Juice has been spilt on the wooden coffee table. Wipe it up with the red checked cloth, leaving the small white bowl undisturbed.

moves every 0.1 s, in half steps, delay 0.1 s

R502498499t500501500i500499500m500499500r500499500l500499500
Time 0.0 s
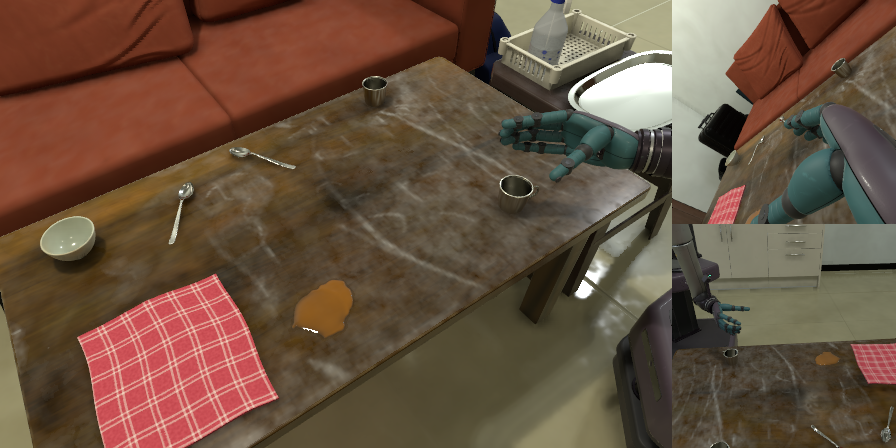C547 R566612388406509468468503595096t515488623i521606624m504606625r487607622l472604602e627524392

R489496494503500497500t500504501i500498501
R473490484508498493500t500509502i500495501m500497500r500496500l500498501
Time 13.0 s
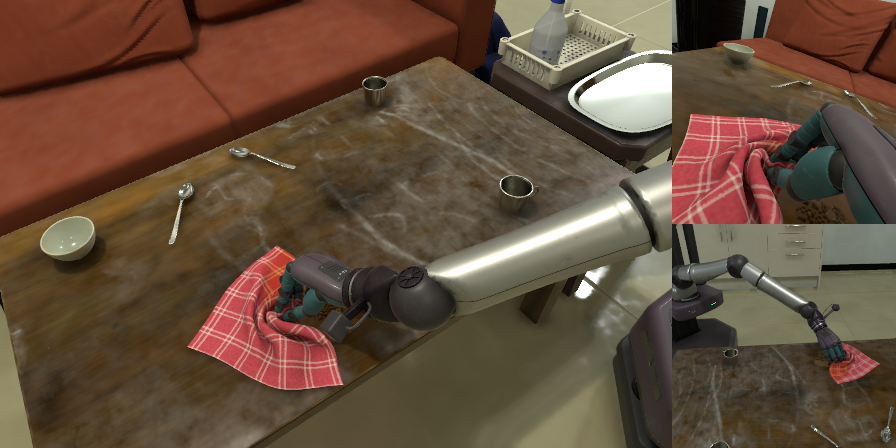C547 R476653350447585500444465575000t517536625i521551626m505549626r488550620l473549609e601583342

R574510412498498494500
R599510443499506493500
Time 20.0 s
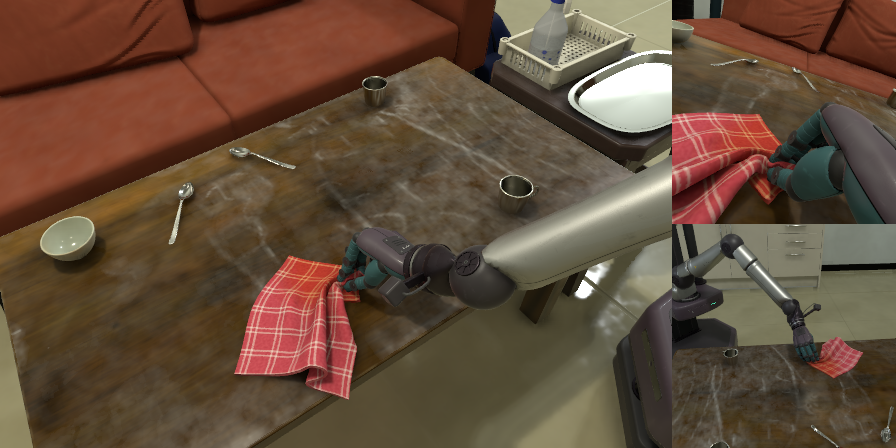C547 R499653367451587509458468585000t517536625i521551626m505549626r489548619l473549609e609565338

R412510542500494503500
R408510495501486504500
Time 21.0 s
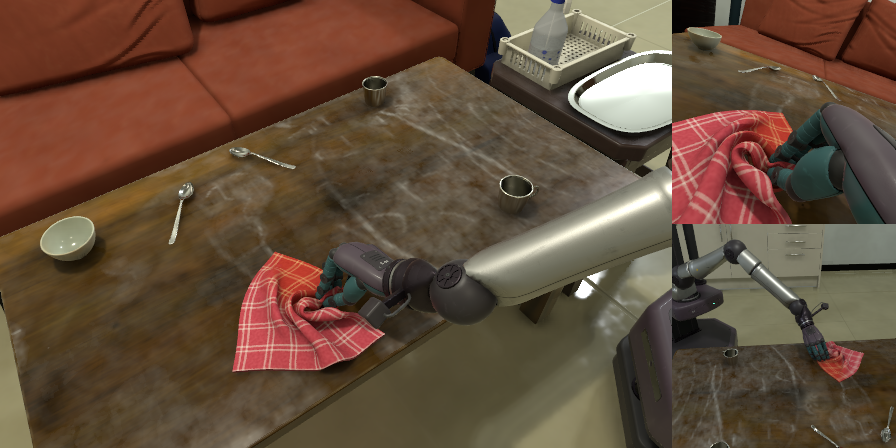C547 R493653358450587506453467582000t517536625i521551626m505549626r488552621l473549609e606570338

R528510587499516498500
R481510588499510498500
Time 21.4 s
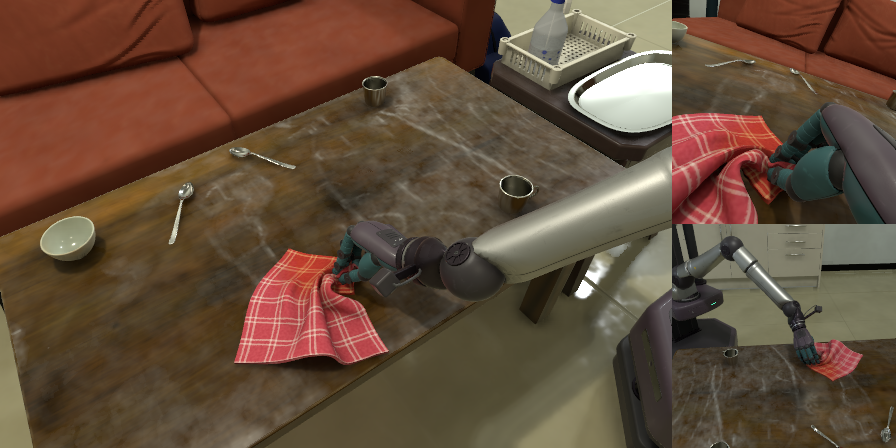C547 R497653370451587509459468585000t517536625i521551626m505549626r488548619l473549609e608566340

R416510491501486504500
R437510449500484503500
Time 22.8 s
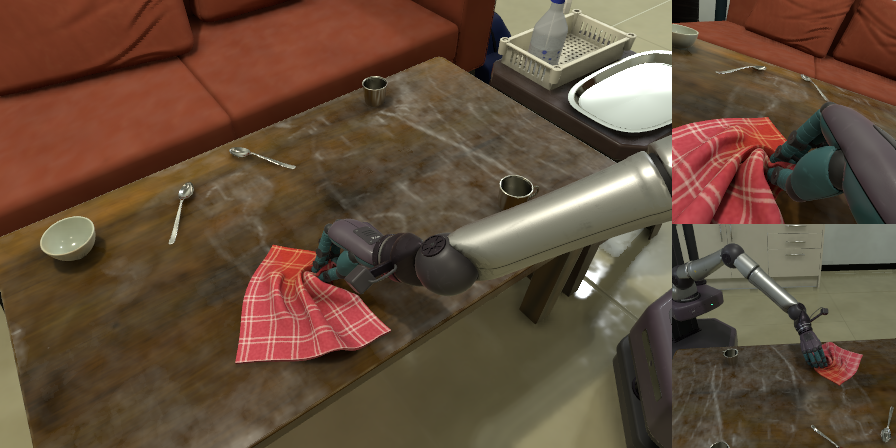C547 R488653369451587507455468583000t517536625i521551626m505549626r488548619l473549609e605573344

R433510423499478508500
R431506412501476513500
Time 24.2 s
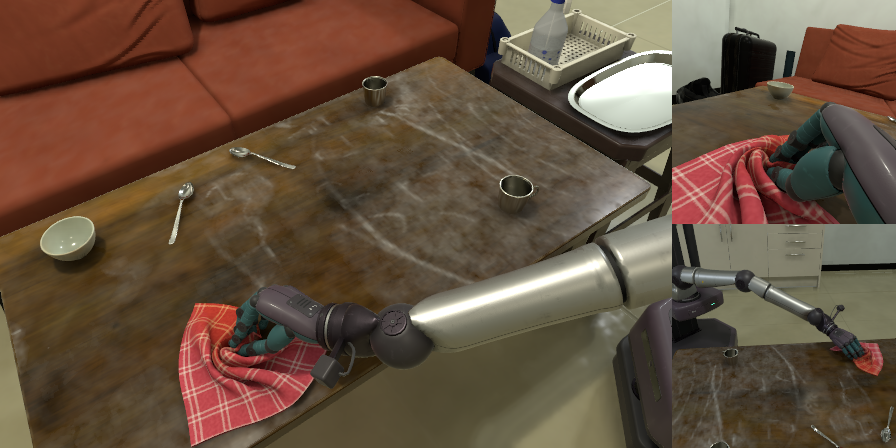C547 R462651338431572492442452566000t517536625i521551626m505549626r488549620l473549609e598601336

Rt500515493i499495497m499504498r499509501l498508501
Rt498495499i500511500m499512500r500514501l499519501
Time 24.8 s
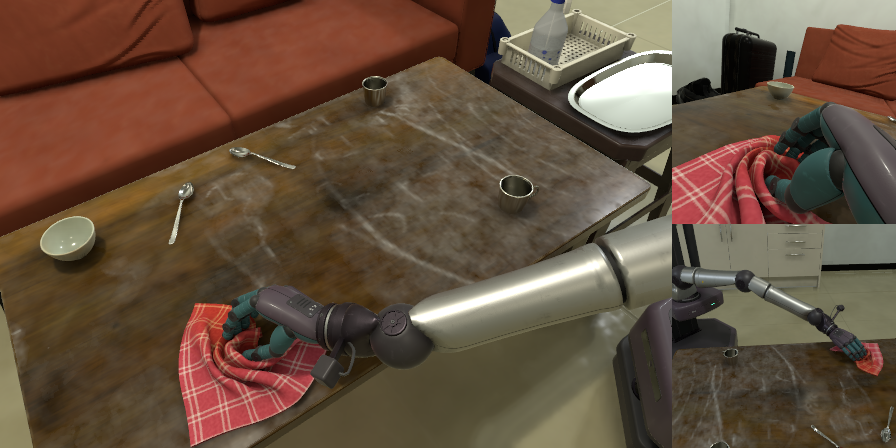C547 R462651338431572492442452566027t515526624i521569626m504566625r488566621l472570610e598601336

hold
Ri500499500l500501500
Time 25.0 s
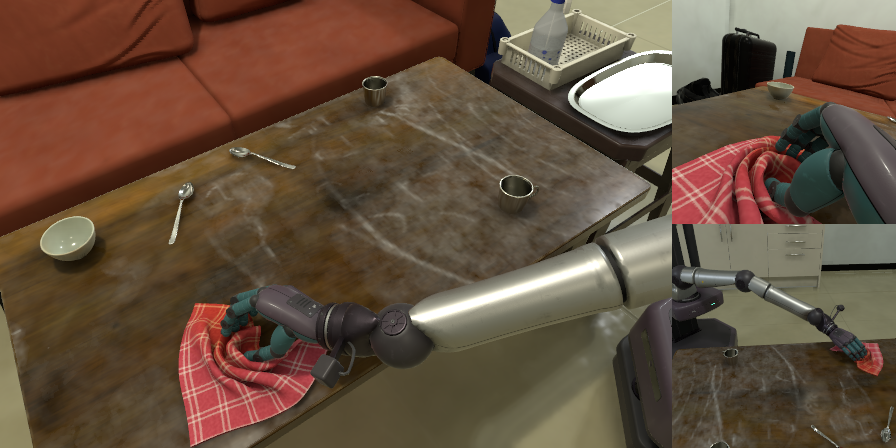C547 R462651338431572492442452566031t516524624i521571625m504570625r488569621l472571609e598601336

Rt499498501
R503490500t499485500i500511500m500512500r500512500l500510500
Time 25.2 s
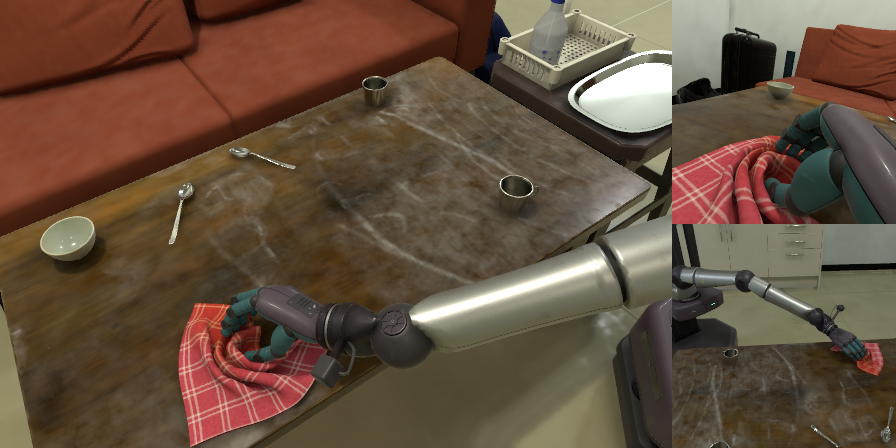C547 R462651338431572492442452566031t516524624i521570625m504570625r488570621l473573609e598601336

R504470502t499480500i500513500m500514500l500513500e502478490
R508446501500502500500t499482500i500509500m500509500l500509500e506454492
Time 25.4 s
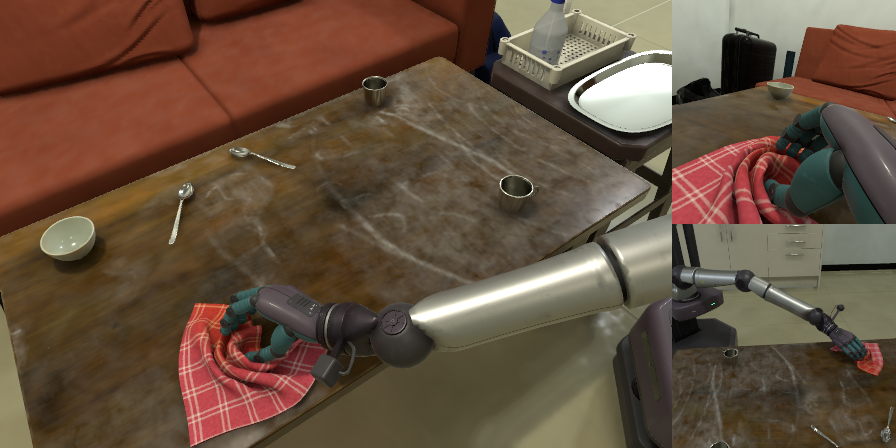C547 R462651338431572492442452566042t515519624i521576625m504576625r488576621l472578609e598601336

R514424501499502496500t499478498i500512500m500512500r500512500l500511499e514428498
R528408505499506487500t500490499i500509500m500508500l501505500
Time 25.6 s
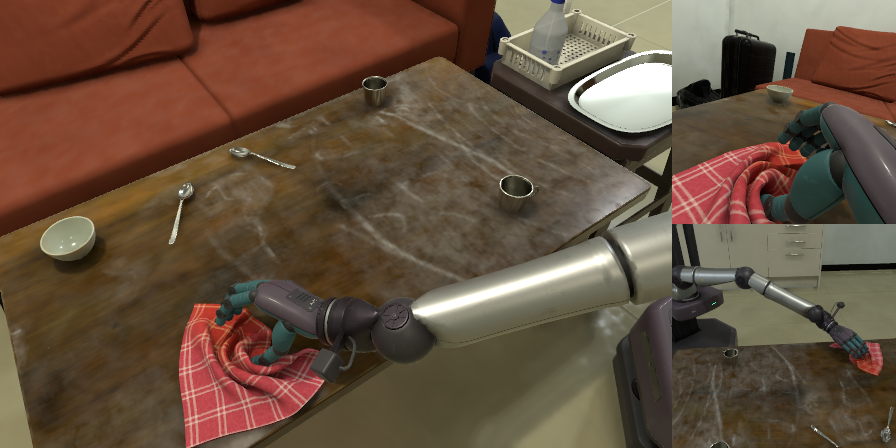C547 R462646338431572492442452566061t515506624i521582625m504582625r488582621l472584609e599598335

R546402505499508477500t500492500i500513500m500513500r500513500l501508498
R569406503498512470500i500510500m500510500r500510500l500508496
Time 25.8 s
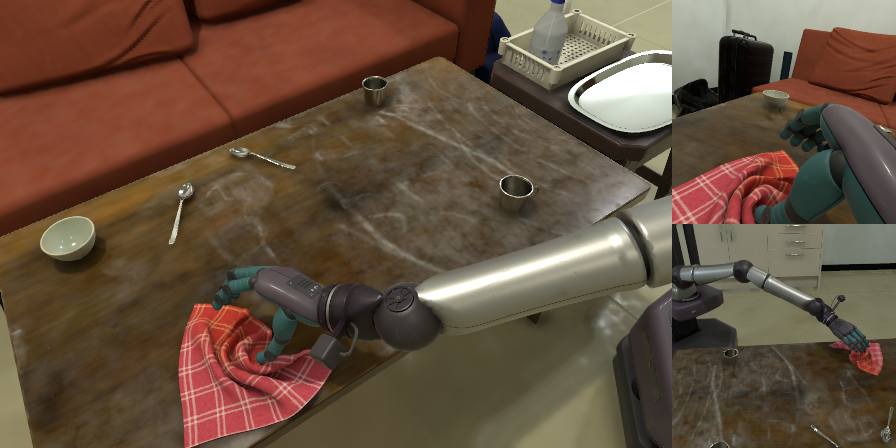C547 R464639339434574493442454567078t515497623i521590625m504589625r488590621l473590609e600591335

R588416500498516467500m500508500
R603428500498518470500t501498501i500504500m500505500r500505500l499507497
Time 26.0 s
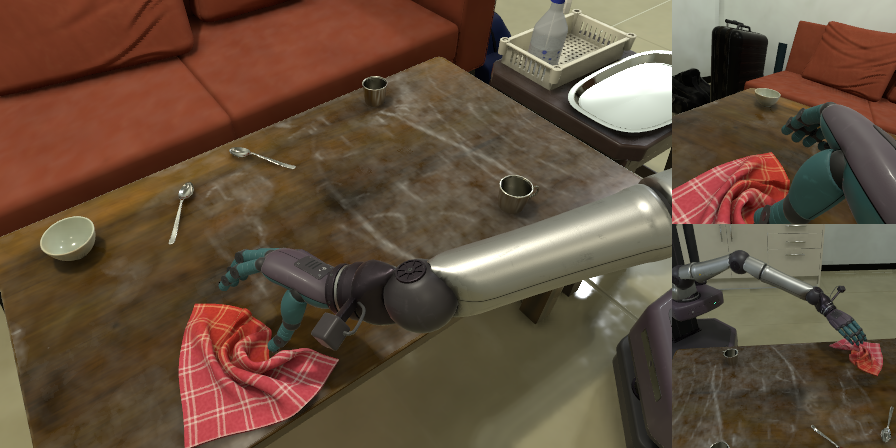C547 R470632339440580495441460570087t514495624i521597626m504597625r488597621l473595607e602580337

R612436501499518477500i500502500
R609444503500516484500t500498500i500502500m500502500r500503500
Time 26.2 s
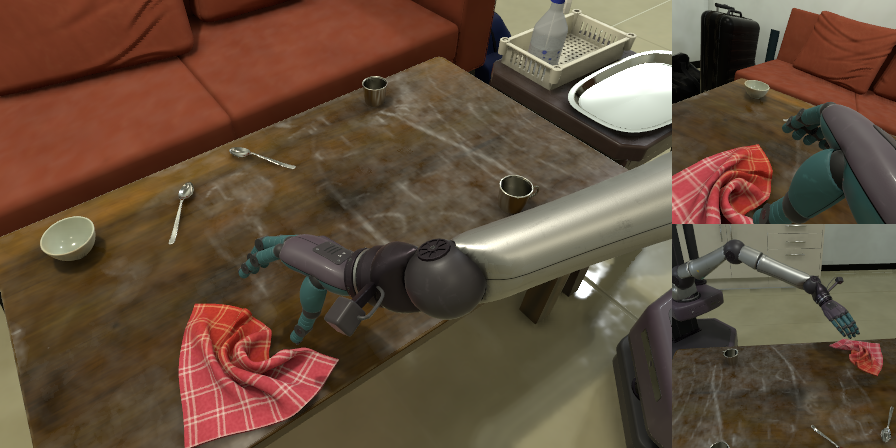C547 R476627339445583497441464572090t515494624i521599625m504599625r488599621l473596606e607570338

R593454504499512490500
R569466503500508494500
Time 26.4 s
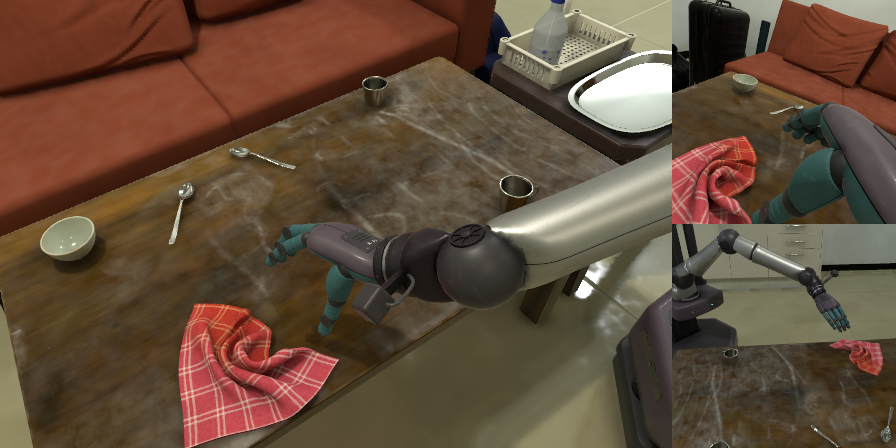C547 R488622339449586499443467576093t515493624i521601625m504600625r488601622l472600604e612560338

hold
hold
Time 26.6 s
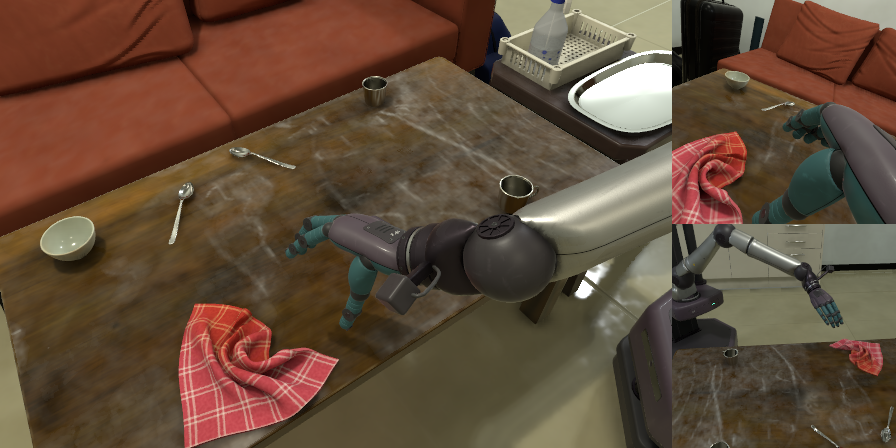C547 R493619339450587500445468577094t515492624i521601625m504601625r487602622l472601604e616554338

R507498502
hold
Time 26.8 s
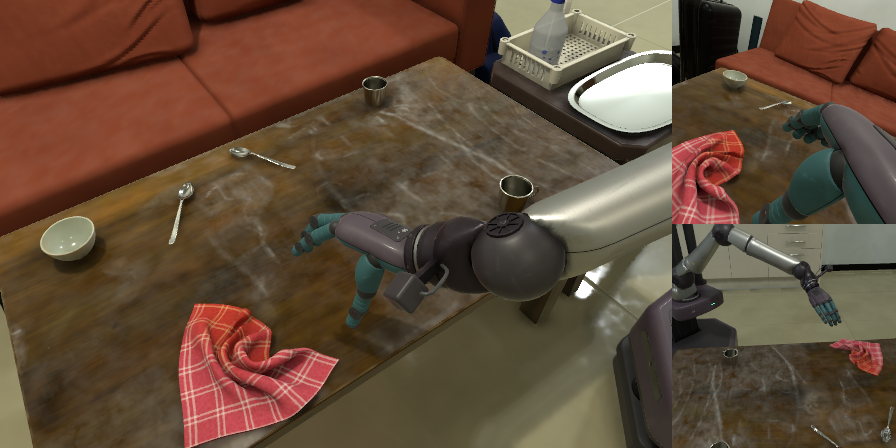C547 R494619339451587501445468577094t515492624i521601625m504601625r487602622l472601604e618553338

hold
hold
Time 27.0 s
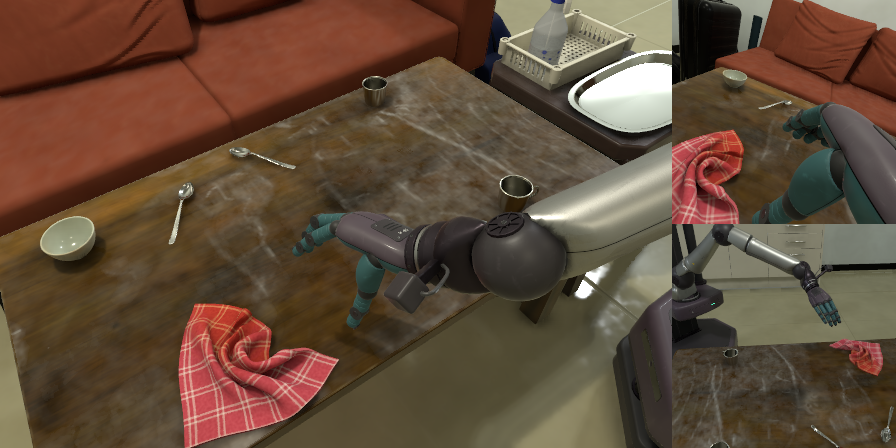C547 R494619339451587501445468577094t515492624i521601625m504601625r487602622l472601604e618552338

hold
hold
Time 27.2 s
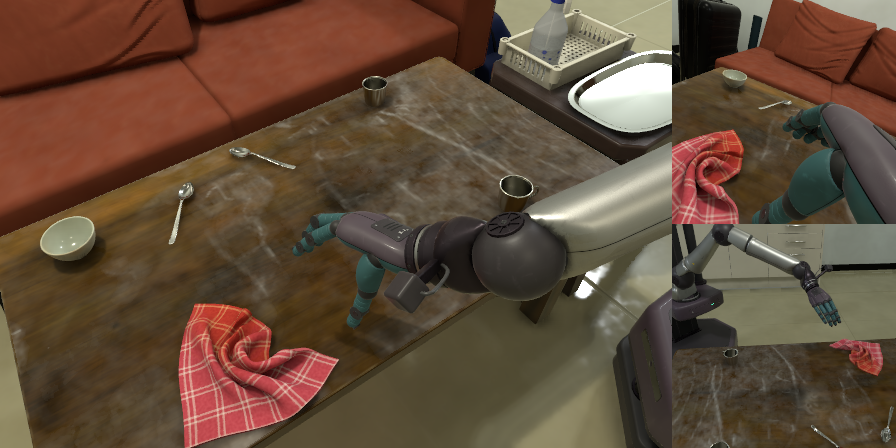C547 R494619339451587501445468577094t515492624i521601625m504601625r487602622l472601604e618552338

hold
hold
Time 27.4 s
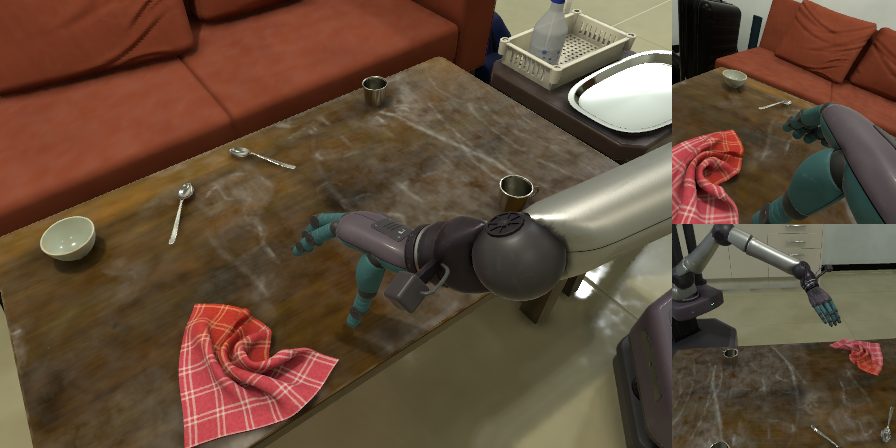C547 R494619339451587501445468577094t515492624i521601625m504601625r487602622l472601604e618552338

hold
hold
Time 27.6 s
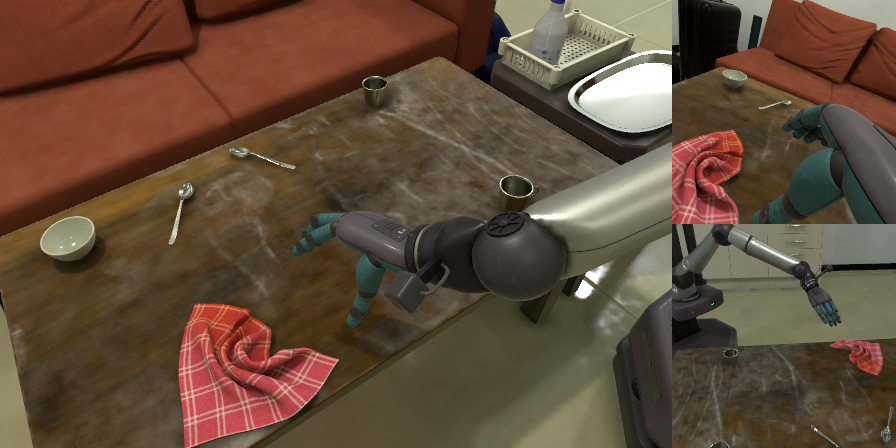C547 R494619339451587501445468577094t515492624i521601625m504601625r487602622l472601604e618552338

hold
hold
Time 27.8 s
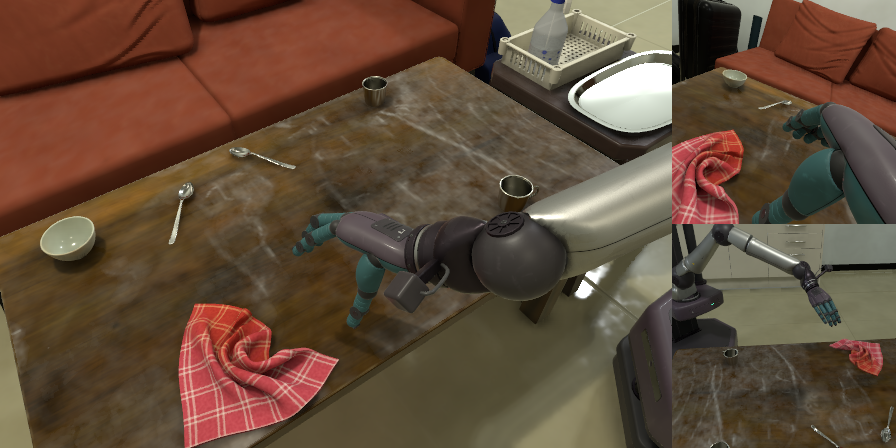C547 R494619339451587501445468577094t515492624i521601625m504601625r487602622l472601604e618552338

hold
hold
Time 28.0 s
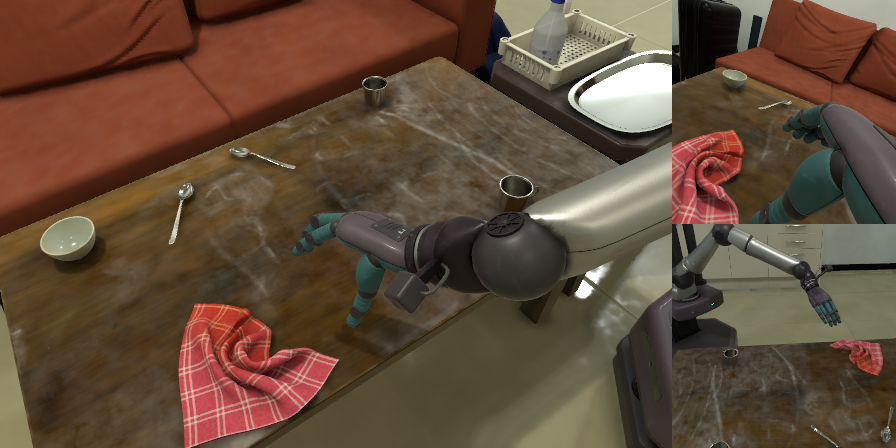C547 R494619339451587501445468577094t515492624i521601625m504601625r487602622l472601604e618552338

hold
hold
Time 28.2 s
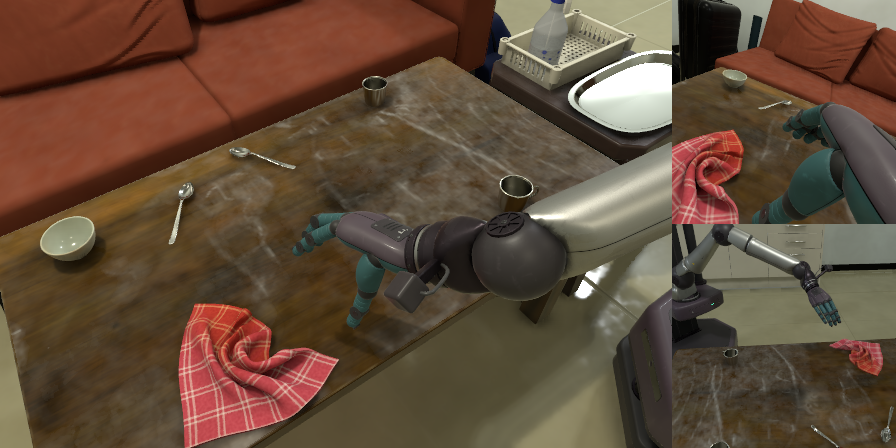C547 R494619339451587501445468577094t515492624i521601625m504601625r487602622l472601604e618552338

done
